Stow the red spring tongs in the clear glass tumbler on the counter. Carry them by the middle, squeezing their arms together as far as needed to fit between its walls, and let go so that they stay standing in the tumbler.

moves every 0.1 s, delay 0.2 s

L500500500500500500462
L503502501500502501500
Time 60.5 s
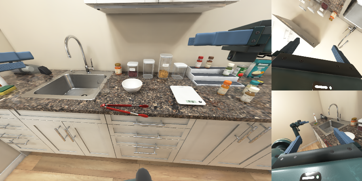C533 R533506313407507537538511592110e614568274 L411520324546507589415534541110e384589258

L509504503500504503500
L516507506499508506500
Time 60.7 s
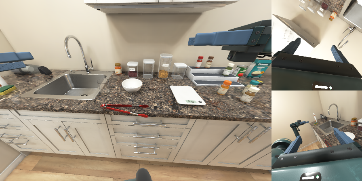C533 R533506313407507537538511592110e614568274 L412521325547507588416534542096e384589258

L523511508498511509500
L527514510498513511500
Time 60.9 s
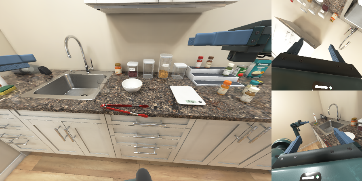C533 R533506313407507537538511592110e614568274 L415522326551510585417531546078e383589259

L529515511499514511500
L529516511499514511500
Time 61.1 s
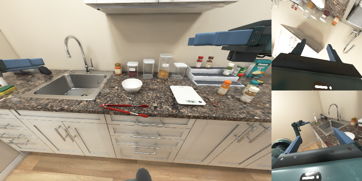C533 R533506313407507537538511592110e614568274 L421525328558516580419525553072e382587259

L529517511498514511500
L528517511498514511500
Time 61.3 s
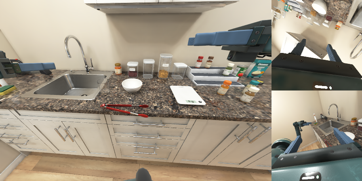C533 R533506313407507537538511592110e614568274 L427529331564521573424519562072e381585261

L527518511498514511500
L527519510498514511500e500489515
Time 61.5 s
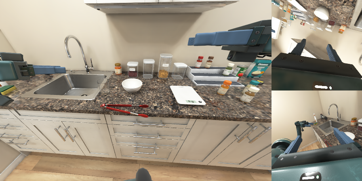C533 R533506313407507537538511592110e614568274 L433532333570528566429513569072e380582263

L527519510499514510500e504491518
L526519510499514510500e506492520
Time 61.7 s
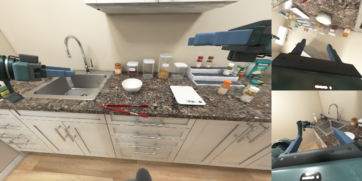C533 R533506313407507537538511592110e614568274 L439537335574535558436509576072e380579266

L525521510498514511500
L524521509498514511500
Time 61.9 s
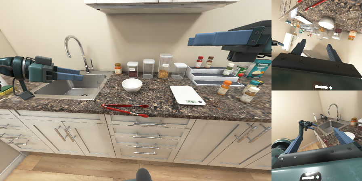C533 R533506313407507537538511592110e614568274 L445541337577541549444505583072e381577270

L523521508499513511500
L522522508499513511500
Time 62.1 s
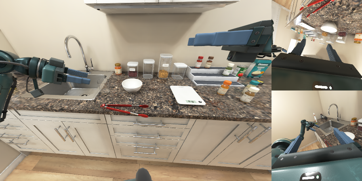C533 R533506313407507537538511592110e614568274 L451545339578548540453502588072e383576275

L520523508498514511500
L519524507498514511500
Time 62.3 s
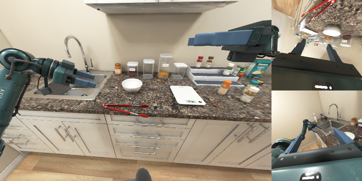C533 R533506313407507537538511592110e614568274 L456550341577555532462499592072e386575280

L518524505499514511500
L517524504499514511500
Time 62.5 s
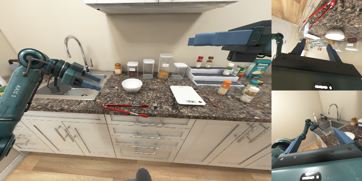C533 R533506313407507537538511592110e614568274 L460555343575562523472498596072e390574285

L515524504498513511500
L513525503498513511500
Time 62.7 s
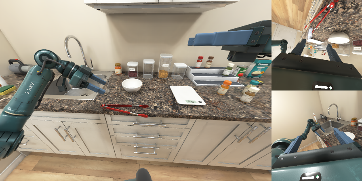C533 R533506313407507537538511592110e614568274 L464561344572568514483497599072e394573289

L511526501499514511500
L509524500499513510500
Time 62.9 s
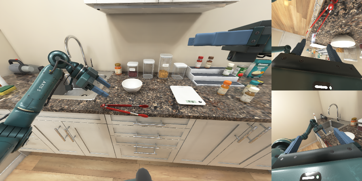C533 R533506313407507537538511592110e614568274 L467566344567574506493498600072e397572292

L507521500499511509500e507493509
L504516500499508507500e503492506
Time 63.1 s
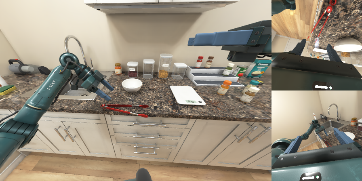C533 R533506313407507537538511592110e614568274 L469572344561579499504498600072e400572295

L502511499499505505500e502496503
L502506499500503502500
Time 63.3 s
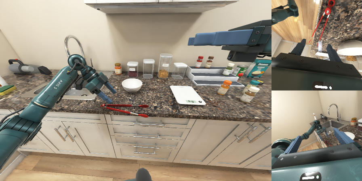C533 R533506313407507537538511592110e614568274 L470575344556582494511499599072e401570296

L501503500500501501500
hold
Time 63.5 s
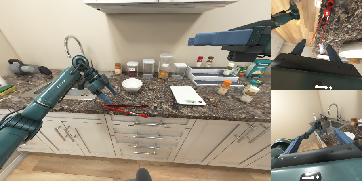C533 R533506313407507537538511592110e614568274 L470577344555583493513500599072e401570297

hold
L502507501
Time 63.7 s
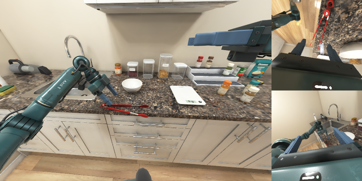C533 R533506313407507537538511592110e614568274 L470577344554584493513500599072e402570297

L504514502
L508521502
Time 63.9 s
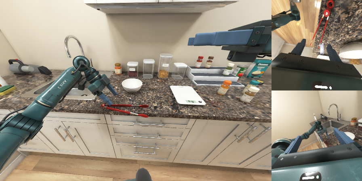C533 R533506313407507537538511592110e614568274 L470578344554584493513500599072e402570297

L511525502
L514527501500500499500
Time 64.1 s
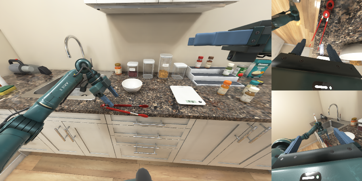C533 R533506313407507537538511592110e614568274 L472582345554584493513500599072e402572296

L514525499
L513522498
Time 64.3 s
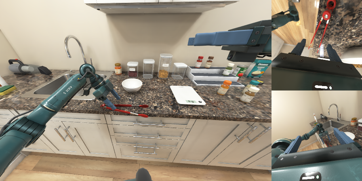C533 R533506313407507537538511592110e614568274 L474587345554584493513500599072e403573296

L511517499
L509512500
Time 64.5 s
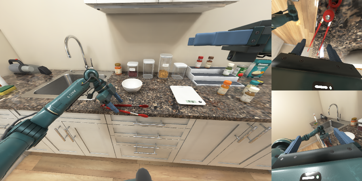C533 R533506313407507537538511592110e614568274 L478593344555583493513500599072e404577295

L506508499
L503504499
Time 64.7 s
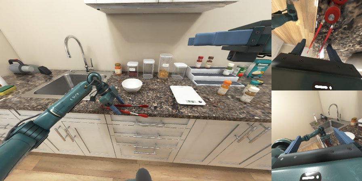C533 R533506313407507537538511592110e614568274 L480596344555583493513500599072e405578295

hold
hold
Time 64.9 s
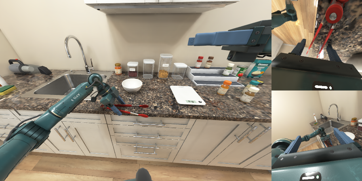C533 R533506313407507537538511592110e614568275 L480596345555583494513499599072e405579295

L502504499499500500460
L502504499499500500460
L502504498498501500460
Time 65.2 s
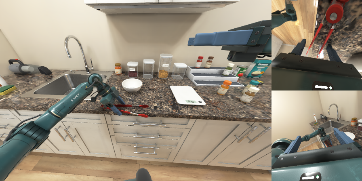C533 R533506313407507537538511592110e614568275 L480596345555583494512499599072e405579295

L502504496498501500460
L501504496498501501460
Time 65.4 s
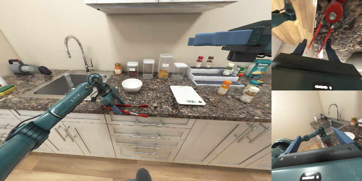C533 R533506313407507537538511592110e614568274 L480596345555583495512498599056e405579295

L501504496498501501460
L500504497498501501490
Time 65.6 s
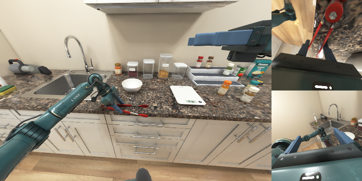C533 R533506313407507537538511592110e614568274 L480596345556583495512498599039e405579295

L500504499499500500490
L500499501499500500490
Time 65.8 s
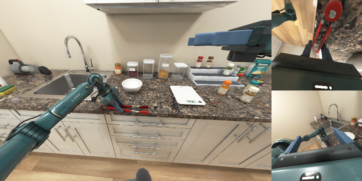C533 R533506313407507537538511592110e614568275 L481596344555583494513499599025e405579295

L499489501499500501490
L498474505502502502491
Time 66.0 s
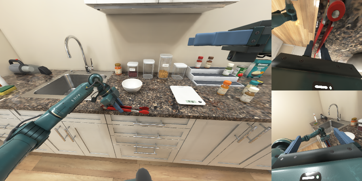C533 R533506313407507537538511592110e614568275 L480596344555583493513499599022e405579295

L495461506506505505491
L492459508509508508494
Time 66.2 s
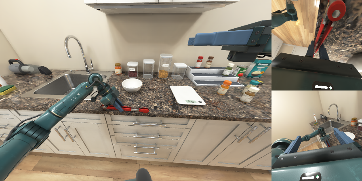C533 R533506313407507537538511592110e614568274 L480593344554584493513500599014e406576296

L491465510511510510494e503469514
L490471510512510511494e499466511
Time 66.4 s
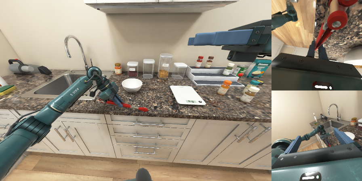C533 R533506313407507537538511592110e614568274 L479584346550586495518495598012e407570300

L490474510512510511500e497465508
L489475511512511510500e497466506
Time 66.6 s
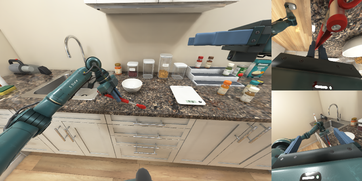C533 R533506313407507537538511592110e614568274 L477577348543590499526488596012e407562303

L489475512512511510500e497467504
L489476513512510510500e497469502
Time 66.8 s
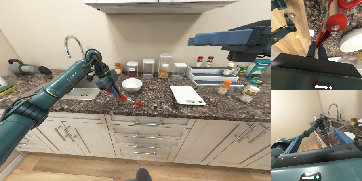C533 R533506313407507537538511592110e614568274 L475572350535593504535482592012e407555304

L488476514512510510500e498470501
L488477515512510510500e498471499
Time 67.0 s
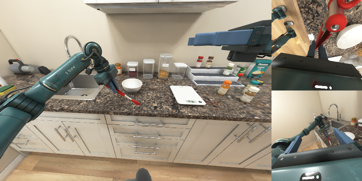C533 R533506313407507537538511592110e614568274 L472566353529595510544477587012e406548305

L487477516512510510500
L487478517512510511500
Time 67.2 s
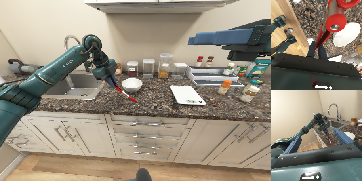C533 R533506313407507537538511592110e614568274 L470562355524596515550474583012e406545305

L487479517512510511500
L487479517512510510500
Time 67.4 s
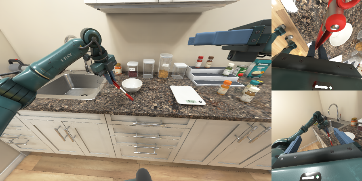C533 R533505313407507537538511592110e614568275 L467556360517596524560471574012e406537305

L486480518512511510500
L486481519512511511500
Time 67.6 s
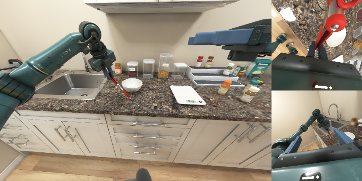C533 R533505313407507537538511592110e614568274 L464552364511594531568470567012e406535305

L486482519512510511500
L486483519512510510500
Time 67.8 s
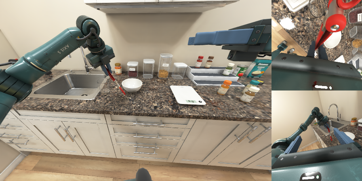C533 R533505313407507537538511592110e614568275 L461548368506592539576470558012e406532304

L485484519512510510500
L485485519512510510500
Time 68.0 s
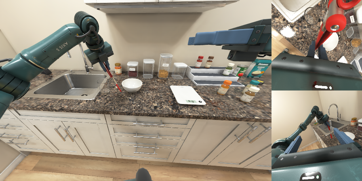C533 R533505313407507537538511592110e614568274 L458544372502588547582472549012e406531303

L486486519512511510500
L487487519512511511500
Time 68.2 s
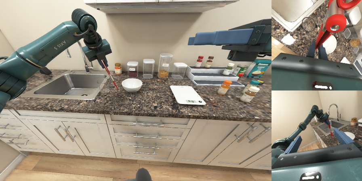C533 R533505313407507537538511592110e614568274 L455540376500584554588474540012e404530303

L486489520513510511500
L486490520513510510500
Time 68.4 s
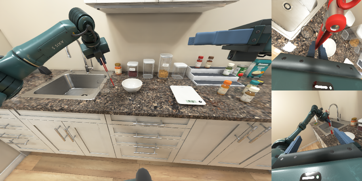C533 R533506313407507537538511592110e614568274 L452538380498579562593478531012e403529302

L486493519512511510500
L487494518511510510500
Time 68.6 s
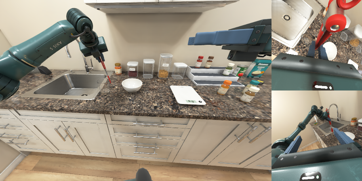C533 R533506313407507537538511592110e614568274 L449535385497572569596484522012e401530300

L488495517511509509500
L490497514509508508500
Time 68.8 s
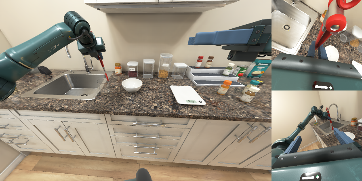C533 R533506313407507537538511592110e614568274 L446534389497566575599490512012e399531299

L493499510506506506500
L496499505504503503500
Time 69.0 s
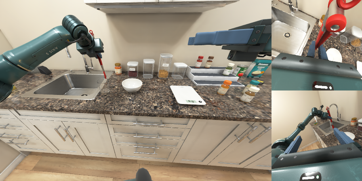C533 R533506313407507537538511592110e614568274 L443533392498559580600496505012e397532298

L499499502502501501500
hold
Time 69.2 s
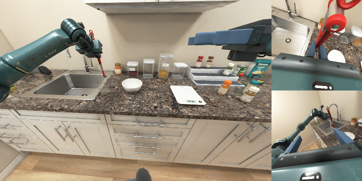C533 R533506313407507537538511592110e614568274 L442533394499556583600500501012e396533298

hold
hold
